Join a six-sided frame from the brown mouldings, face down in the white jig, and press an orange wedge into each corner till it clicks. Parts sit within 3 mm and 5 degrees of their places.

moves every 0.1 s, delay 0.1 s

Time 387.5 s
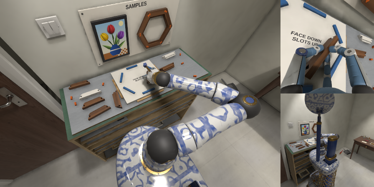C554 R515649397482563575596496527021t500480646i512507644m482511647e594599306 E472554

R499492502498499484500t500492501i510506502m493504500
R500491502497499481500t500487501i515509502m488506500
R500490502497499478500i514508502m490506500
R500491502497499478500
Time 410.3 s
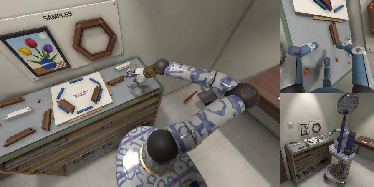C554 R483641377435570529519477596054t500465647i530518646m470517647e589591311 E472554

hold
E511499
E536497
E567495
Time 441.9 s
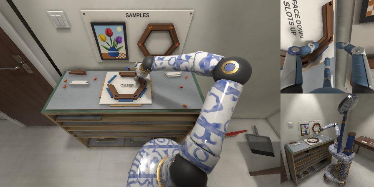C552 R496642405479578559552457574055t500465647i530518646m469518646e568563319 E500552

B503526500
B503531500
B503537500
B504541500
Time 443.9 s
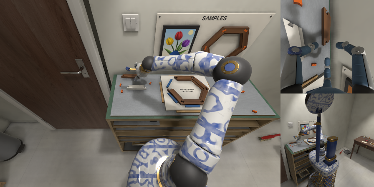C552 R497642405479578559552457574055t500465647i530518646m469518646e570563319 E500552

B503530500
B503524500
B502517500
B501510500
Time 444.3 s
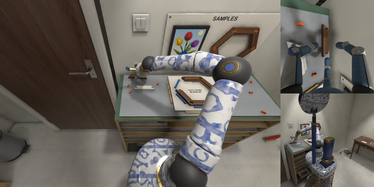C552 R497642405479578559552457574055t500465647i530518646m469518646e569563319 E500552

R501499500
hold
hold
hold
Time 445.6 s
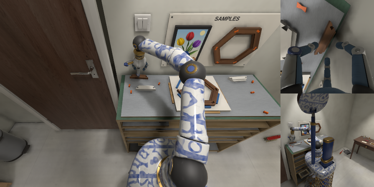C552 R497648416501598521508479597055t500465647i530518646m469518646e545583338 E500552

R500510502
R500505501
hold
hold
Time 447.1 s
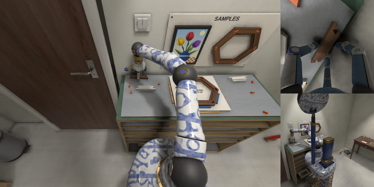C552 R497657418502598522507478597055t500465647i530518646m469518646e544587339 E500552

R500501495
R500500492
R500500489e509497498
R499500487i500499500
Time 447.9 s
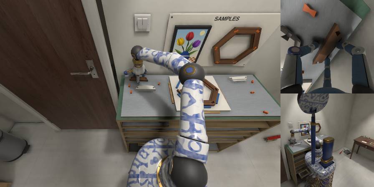C552 R496658410502598522507478597055t500465647i530518646m470518646e549583337 E500552

R500499494i500499500
R499497497
R499494499
R500490500
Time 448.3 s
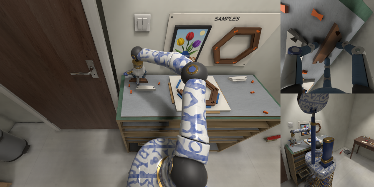C552 R496657408502598521507478597054t500465647i530517646m470517646e550581336 E500552

R500488500
R500492500
R500497500
hold
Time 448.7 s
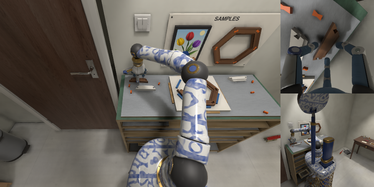C552 R496653408502598521507479597054t500465647i530517646m470517646e550580336 E500552

hold
R500488501498496504500
R500479502496492510500e515505499
R501483502493485518500e525518502
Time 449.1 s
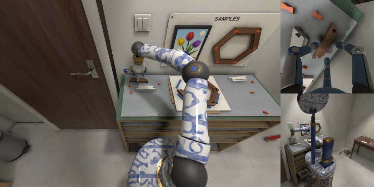C552 R496650408497598519504481598054t500465647i530517646m470517646e551579335 E500552

R500493503491479525500e528532506
R500499504492476529500e525542508
R501501504495477530500e519546508
R501504503497482525500
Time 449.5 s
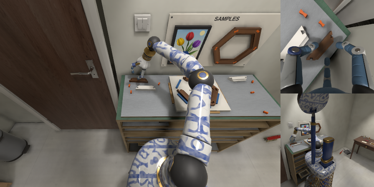C552 R494647408458591502479489597054t500465647i530517646m470517646e561591337 E500552

R500506503498488519500
R498505501499493511500
R499504500
hold
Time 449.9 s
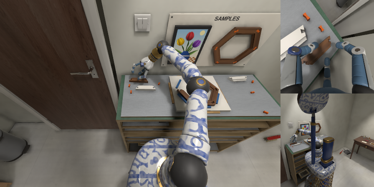C552 R494648409439578491467484593054t500465647i530517646m470517646e563604339 E500552

hold
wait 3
R500506500
R500513499
R500517499501501499500
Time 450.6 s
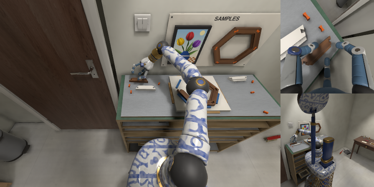C552 R494649409439579491467485593054t500465647i530517646m470517646e563605340 E500552

R500516500
R500512500500500500500
R500508500
hold
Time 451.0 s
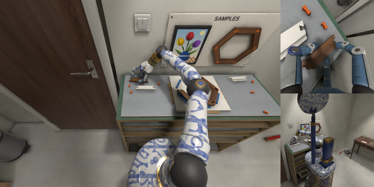C552 R494656409439579492467484593054t500465647i530517646m470517646e564608339 E500552

hold
hold
Rt500505500i496498500m503498500
R500500500
Rt500505500i496498500m504498500
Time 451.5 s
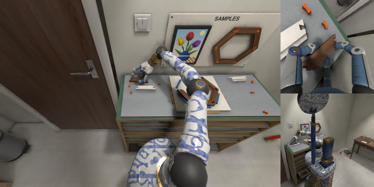C552 R494657409439579492467484593050t500467647i529516646m472517646e564608339 E500552

Rt500505500i496498500m503498500
Rt500505500i496498500m503498500
Rt500502499i498499499m502498499
Rt500504498i495497498m506495498
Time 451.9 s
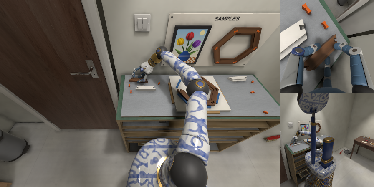C552 R494657409439579492467484593042t500472647i524514646m474516647e564608339 E500552

Rt500504498i495497498m507495497
Rt500506498i495497498m507495497
Ri497498499m507495498
hold
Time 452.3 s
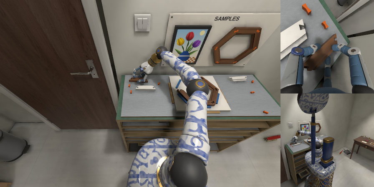C552 R494657409439579492467484593036t500472646i519511644m476516646e564608339 E500552

Rm505493498
hold
R500492500
R500477500
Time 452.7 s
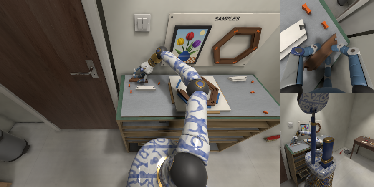C552 R494657409439579492467484593036t500472646i518510644m476516646e564608339 E500552

R510468497500505498500e510483495
R528467493500514496500
R544474490500524495500
R551486488499532494500
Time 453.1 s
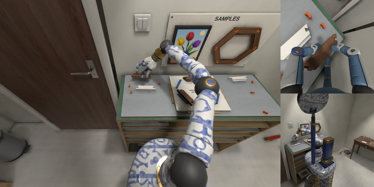C552 R505643407443582505486485598036t500472646i518510644m476516646e577597332 E500552

R551496488498537494500e544465457
R548500488497539495500m504492498e532464458
R544500489497539496500e519460460
R542500490498539498500e508457463
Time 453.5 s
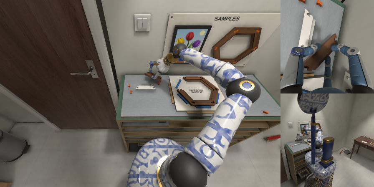C552 R524642403457586528534487593036t500472646i518510644m476516646e589585318 E500552

R541500490499540500500e499456465
R542500490501540501500e490455467
R543500490503540501500e479453470
R544500490504540501500e468453475
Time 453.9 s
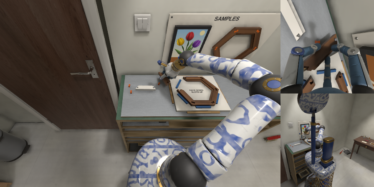C552 R543642400480586547581487558036t500472646i518510644m475515646e590566302 E500552

R547501490506539501500e458456481
R551502490507538500500e453463488
R547503490506532499500e462476495
R536505493505521499500
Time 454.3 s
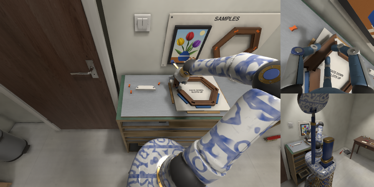C552 R565643395510581558599485504036t500472646i518510644m475515646e574547293 E500552

R522507496503511499500
R508506499501505499500
R501503500
hold
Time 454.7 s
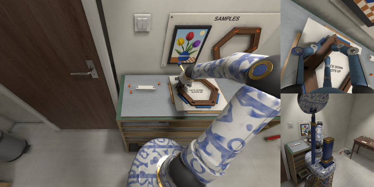C552 R573646394519578559598484488036t500472646i518510644m475515646e568545294 E500552

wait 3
R500500500
hold
hold
R500505501498500498500
R500509502497500495500
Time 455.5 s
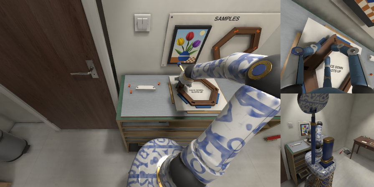C552 R573646394520579558598484488036t500472646i518510644m475515646e568545294 E500552

R501510501
R502509499
R502507498
R501506499
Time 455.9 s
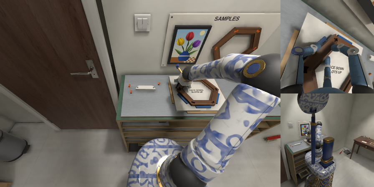C552 R573650394523579557597479489036t500472646i518510644m475515646e568547298 E500552

R501505500
R500504500
R500503500
hold
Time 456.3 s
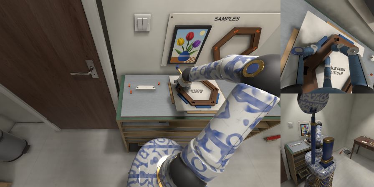C552 R573652394523579557597480489036t500473646i518510644m474516647e569548299 E500552

hold
Rt500502500m503496499
Rt500499500m500499500
Ri501501500m499500500
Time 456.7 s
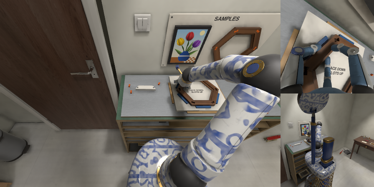C552 R573652394523579557597480489036t500473646i518510644m474516647e569548299 E500552

Rt500498500i502501500m499500500
Rt500497500i503502500m499500499
Rt500496500i503502500m498501499
Rt500492501i508504501m496501499
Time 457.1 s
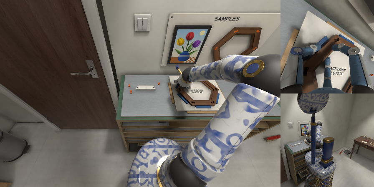C552 R574652394523579557597480489041t500472645i521512644m472518646e569548299 E500552

R500502499t500490502i508505502
Rt500489503i507504502m499500500
Rt500488503
R499498500t500487503i502502501
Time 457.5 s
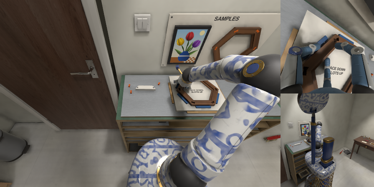C552 R574652394523579557597480489050t500470645i528516646m469518646e569548299 E500552

R499490500t500487503
R499483500t500490502i501501500
R500479500t500502500i501500500
R500481500t500507499
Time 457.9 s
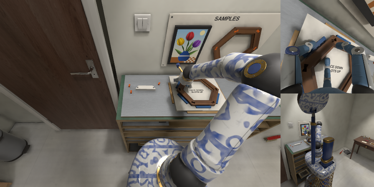C552 R574647394523579557597480489059t500457648i530518646m469518646e568546296 E500552

R500487500
R501492500
hold
Rt500501500
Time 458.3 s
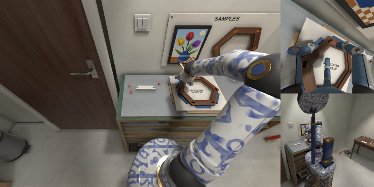C552 R574642394523579557597479489055t500464647i530517646m469518646e566544293 E500552

hold
hold
R485500501497494497500t500505500i496498500m504497500
R469500501493487493500t500511500i491495500m509495500
R457499502489479489500t500512500i490494500m509494500e498504510
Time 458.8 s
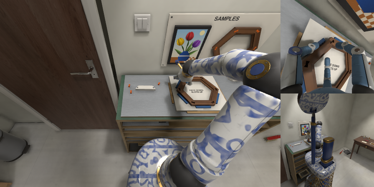C552 R567642394522581555597474499046t500470647i527515646m473516646e565544294 E500552

R451499502486473486500t500512500i490494500m510494500e501508515
R451499502484470485500t500505500i496498500m509495500e502511519
R454500502484468486500t500505500i496498500m504498500e502513521
R458500502484467488500t500501500i499499500e503515522
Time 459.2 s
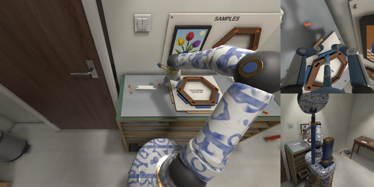C552 R549642395519587546583461540025t500480647i519511647m482510646e565546300 E500552

R460499502485466489500t500504498i495497498m503498498e502517523
R461499502486466490500t500501500i498499500m502499500e500518524
R462500501486465490500t500502499i498499499m502499499e497519525
R462500502486464491500t500504499i495497498m505497498e494520526
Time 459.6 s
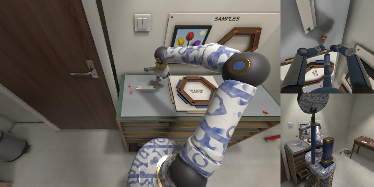C552 R531642395513593534545464582019t500483646i515509646m485509646e566553310 E500552

R462499502487464493500t500500501i500500501m500500501e491521526
R462499502488464495500t500501500i499499500m501499500e489521525
R461500502488464496500t500497501i502501502m498501502e485522525
R459500502489463497500i501501501e481523526
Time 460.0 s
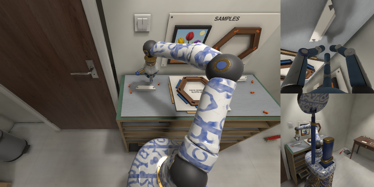C552 R512642396507598519484483597016t500484646i514508646m486508646e560565324 E500552

R458500502490463498500e476524525
R455500502490463499500e470525524
R451502502491464500500e463527524
R450509502492468501500
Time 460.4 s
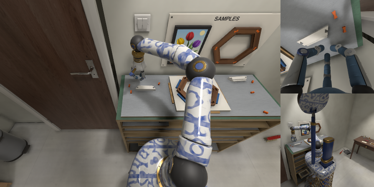C552 R492642396502600505435497576019t500482647i515509647m485509647e547576334 E500552

R454518502494474502500
R472524501497485501500
R491525500
R500516500
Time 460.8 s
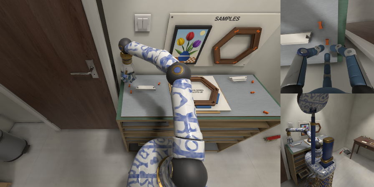C552 R479650396500600499418501558019t500482647i515509647m485509647e536584339 E500552

R501507500
hold
hold
R500500501
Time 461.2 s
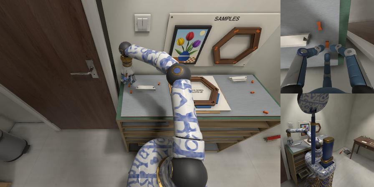C552 R479653396500600500418500558019t500482647i515509647m485509647e537585339 E500552

hold
R500500500
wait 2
R500504499
R500508499
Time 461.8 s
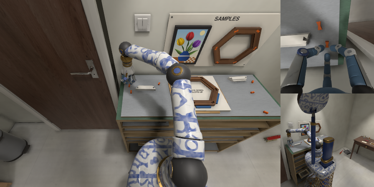C552 R479654397500600500418500558019t500482647i515509647m485509647e537585339 E500552

R501511499
R501511499
R500509500e503507502
R500505500
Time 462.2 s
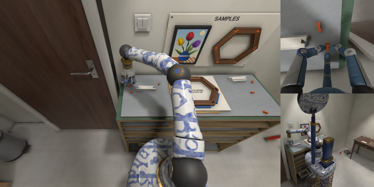C552 R480658396500600500418500558019t500482647i515509647m485509647e537587340 E500552

R500502500
hold
hold
Rt500503500i497498500m503498500
Rt500505500i496497500m505497500
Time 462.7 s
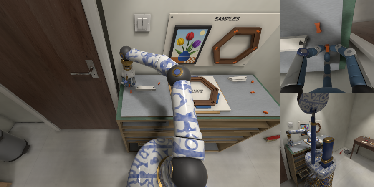C552 R479659396500600500418500558019t500482647i515509647m485509647e538588340 E500552

Rt500505500i495497500
Rt500505500i495497500m505497500
Rt500505500i495497500m505497500
Rt500501499i498499499m501499499
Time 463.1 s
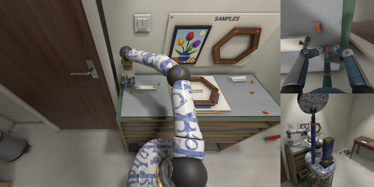C552 R479659396500600500418500558009t500487647i511506647m489506647e538588340 E500552

Rt500503497i494497496m505497496
Rt500507496i490494494m509495494
Rt500509496i489493493m512494493
hold
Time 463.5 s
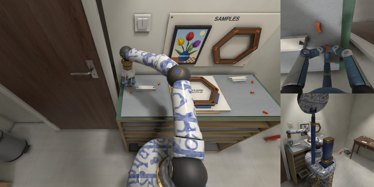C552 R479659396500600500418500558005t500489646i509505647m491505646e538588340 E500552

Rt500505498i493495496m507496497
hold
hold
R500484500m507496496
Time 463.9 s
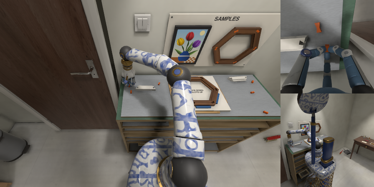C552 R479659396500600500418500558005t500489646i509505647m491505647e538588340 E500552

R502468499
R515461493500497501500
R530463487500494501500e532477488
R545476482500490501500e547480484
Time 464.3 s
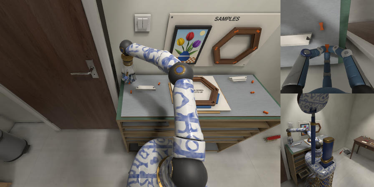C552 R482649395499600500417499556005t500489646i509505647m491505646e540582338 E500552

R553490478499486501500t500507497i491494495m509496495e556485480
R557498476499482502500t500508496i490494494m510495494e559490477
R558500476499480503500i490493494e558494473
R559501475499479503500e555499470
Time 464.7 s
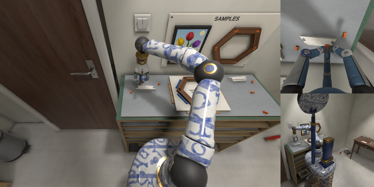C552 R503642386497600500408497539005t500489646i509505647m491505646e563575329 E500552

R559501475499477502500e552503468
R558500475500477502500e549507467
R558500476500477503500
R558501476500477503500
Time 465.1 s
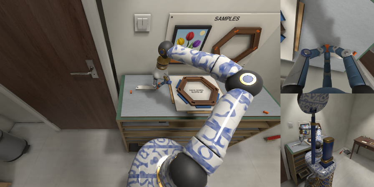C552 R528642375493600499401493507005t500489646i509505647m492505646e586575315 E500552

R558501476500477503500e539514461
R558501476501478503500e535517460
R558501476501480503500e531517459
R557502476501483502500e526517460
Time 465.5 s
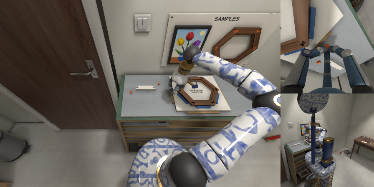C552 R556642364487599498405487470005t500489646i509505647m492505646e606583293 E500552

R554504477501485502500e521516463
R542510482500490501500e515515472
R527513489500494500500
R513511495
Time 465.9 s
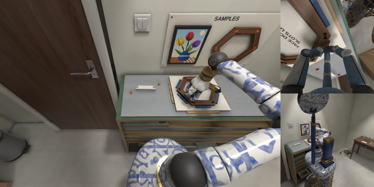C552 R575644356485599497413485453005t500489646i509505647m492505646e613588282 E500552

R504506498t500505498i493495496m506497497
hold
R500501500t500506497
hold
